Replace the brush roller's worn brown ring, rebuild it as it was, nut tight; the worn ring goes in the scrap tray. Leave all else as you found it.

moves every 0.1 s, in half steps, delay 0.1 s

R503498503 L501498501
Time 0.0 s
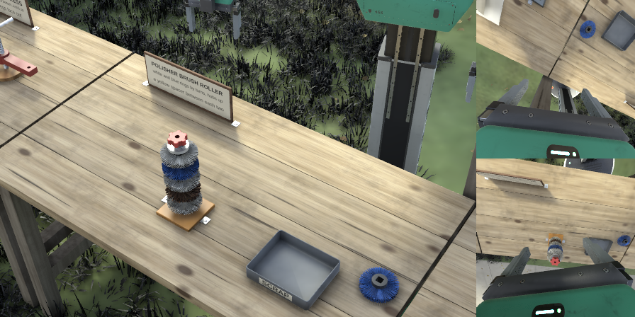C543 R475761648501600500595499467110e454732735 L634761569501600501406500533110e725719582

R501498501
R497500500500504500500
R493504498499510499500
R488510495497518497500e502508496
R481514490497526497500e500516497
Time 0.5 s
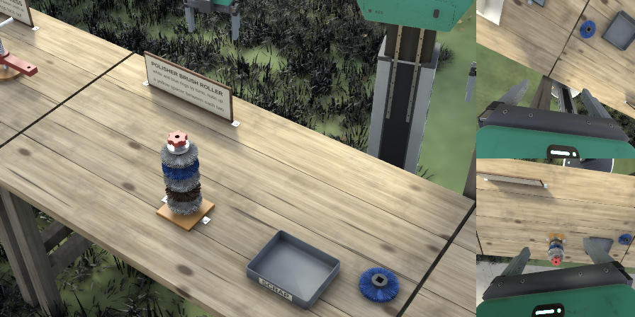C543 R474762648501600500593499464110e454732735 L634761569501600501406500533110e724718582

R477518486496532496500e500518494 L503500503
R474524483497536494500e499522490
R470528479499542493500e499524487
R469534474499546493500e499528484
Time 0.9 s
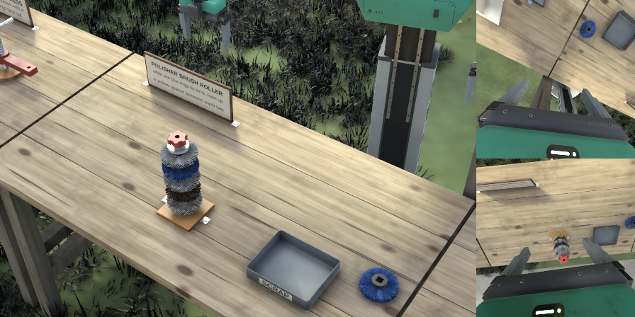C543 R469766645505600497583495445110e454738734 L634761569501600501406500533110e725719582

R468540470499548493500e500528482
R469546466499550493500e500536473
R469546463500552494500e500536467
R472550457503552494500e499538460
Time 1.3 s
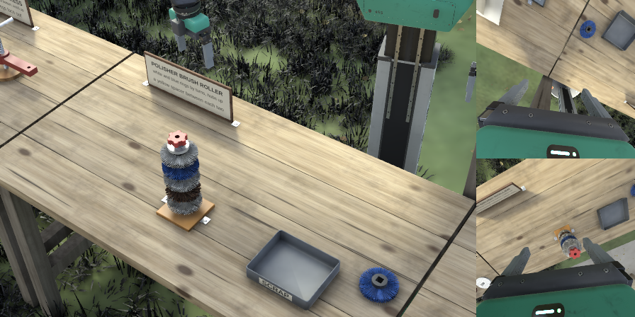C543 R462775638509599495558491419110e454745730 L634761569501600501406500533110e725719582

R477550453504550496500e498534453
R481550449506548497500e498532448
R484546447504546499500e499528445
R486544445506544500500e499524442
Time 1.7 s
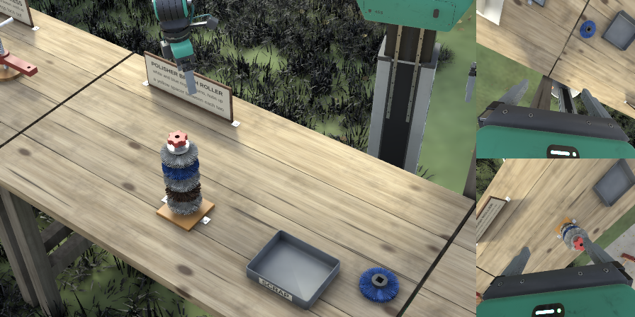C543 R457785629511599495529492405110e454751722 L634761569501600501406500533110e725718582

R489538448506542503500e500520441
R490532450505538506500e500512443
R493528453505534506500e500506446
R492522456504532507500e500502449
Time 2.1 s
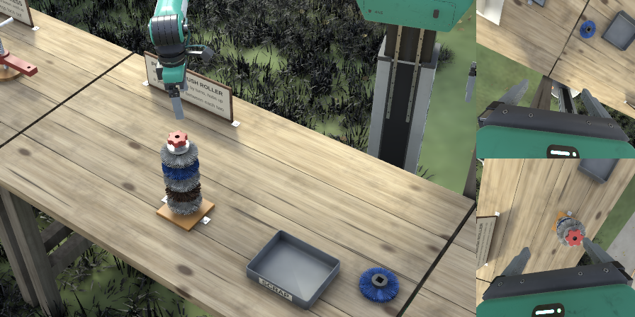C543 R453795616508600497494498400110e453755710 L634761569501600501406500533110e725718582

R492516461504528507500e501500453
R493512468502522509500e501498459
R496508474501518507500e502498466
R497504481500512506500e501498472
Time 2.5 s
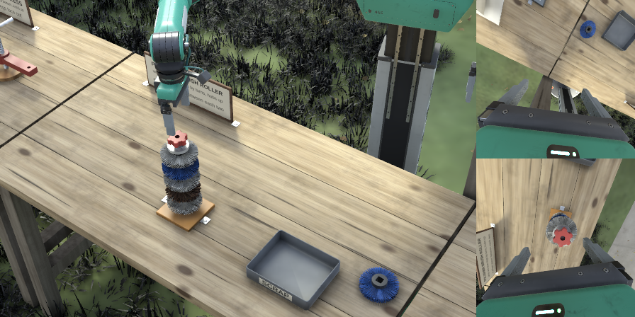C543 R451800608503600500474500404110e453754701 L634761569501600501406500533110e725719582

R498502489500508503500e501498480
R499500496
hold
hold
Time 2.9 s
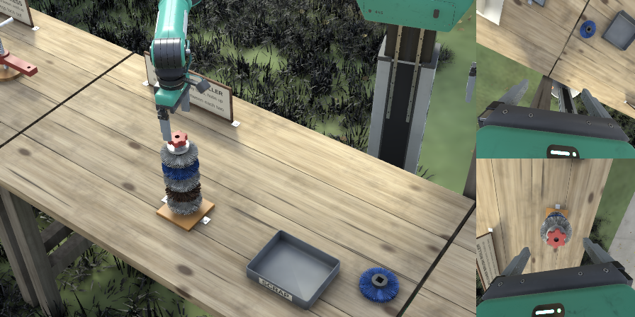C543 R450801604500600500467500406110e453754698 L634761569501600501406500533110e725718582

hold
hold
R503496503
R504496504
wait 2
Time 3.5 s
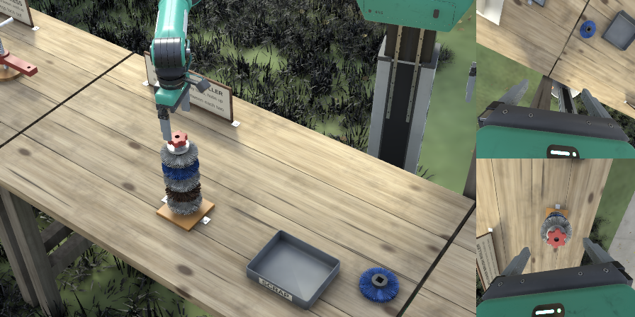C543 R450800605500600500467500405110e453754698 L634761569501600501406500533110e725718582

hold
R501498501501510501460
R501498501501522501460
R503500500500542500460
R503500500500560500478
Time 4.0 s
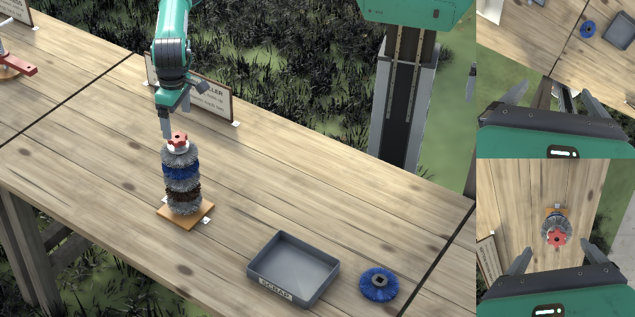C543 R450801605500600500463500407101e453754698 L634761569501600501406500533110e725718582

R503502503500580500500
R501504501499594501500
R501504501499602501500
R501504501500604500500
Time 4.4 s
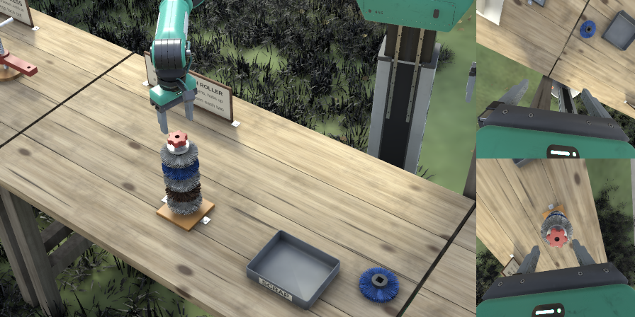C543 R450801605500600500418500443068e454756697 L634761569501600501406500533110e725718582

R501504501500604500500
R501504501499604501500
R501502501499606501500
R501502501500606500500
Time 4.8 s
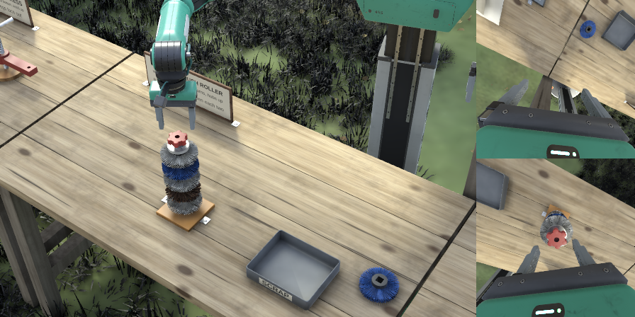C543 R450803604500600500401500515068e455758697 L634761569501600501406500533110e725718582

R501504501500604500500
R501504501500604500500
R501504501500606500500e510524491
R501504501500606500500
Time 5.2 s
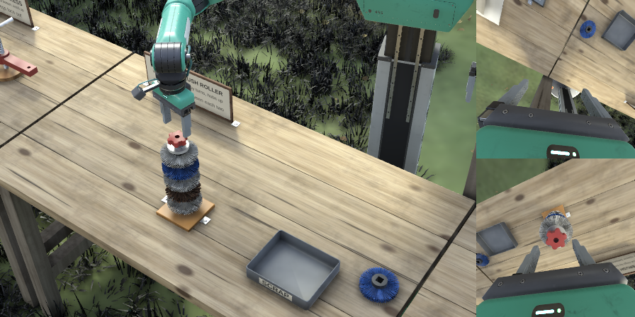C543 R450804604500600500439500579068e456761697 L634761569501600501406500533110e725718582

R501504501500604500500
R501504501500602500500
R501506501501596501500
R501514501501584501500
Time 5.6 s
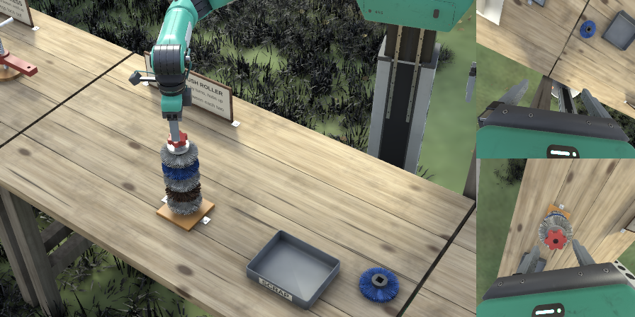C543 R450805604501600500511500599068e458765696 L634761569501600501406500533110e725718582

R501524501500564500500
R501530501499544501500
R503534503499524501500
R501532501500510500500
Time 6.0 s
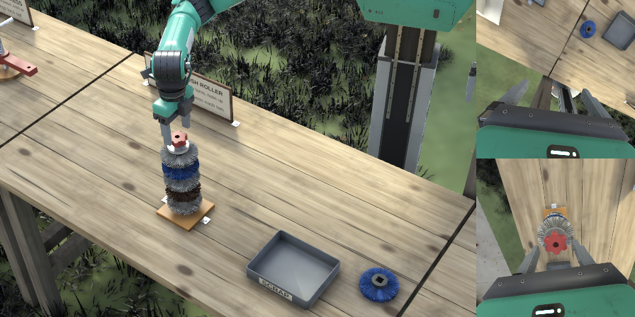C543 R450809604500600500554500584068e459769696 L634761569501600501406500533110e725718582

R501520501
hold
hold
hold
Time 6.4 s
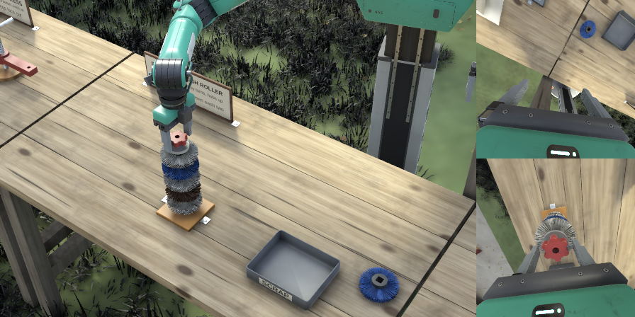C543 R450815604500600500560500580068e460771696 L634761569501600501406500533110e725718582

R501498504
R500500506500500500460
R500500506500500500460
R500498503500500500460
R501496501500500500460
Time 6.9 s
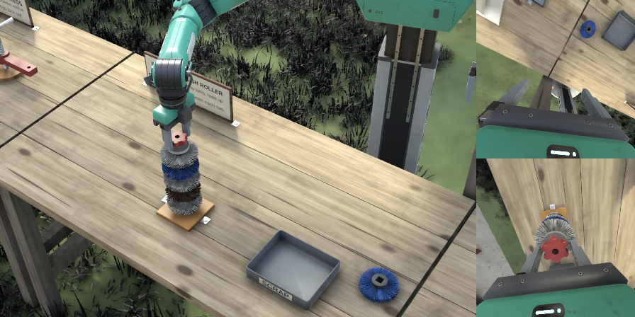C543 R450815605500600500560500580049e460771697 L634761569501600501406500533110e725718582

R503496503500492500490
R503496503500460500490
R503496503500422500490e496492496
R503496503500398500500
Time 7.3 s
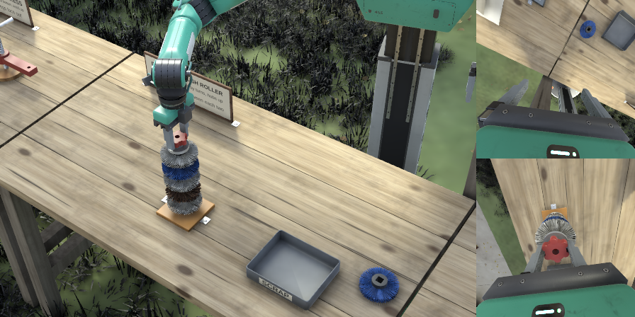C543 R449815605500600500556500583048e460770697 L634761569501600501406500533110e725718582

R503496503500390500500
R503496503500386500500
R503496503500386500500
R503496503500386500500
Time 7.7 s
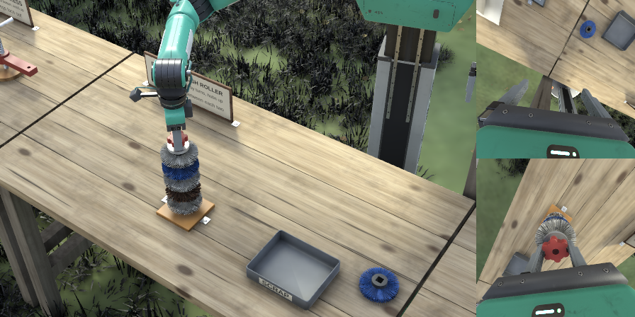C543 R449815604500600500475500597048e458766697 L634761569501600501406500533110e725719582

R503496503500386500500
R503496503500384500500
R503496503500386500500
R501496504500386500500
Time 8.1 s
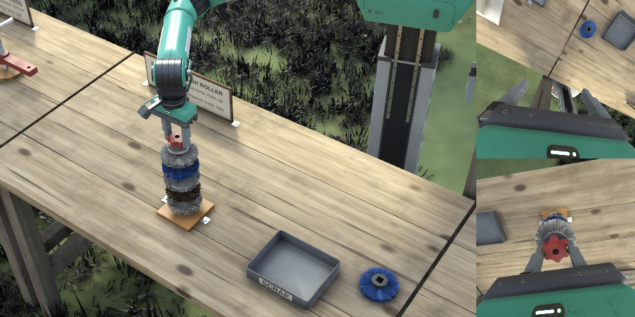C543 R450815604500600500417500556048e456762698 L634761569501600501406500533110e725719582

R501496504500386500500
R501496504500386500500
R501496504501386501500
R501496504501386501500
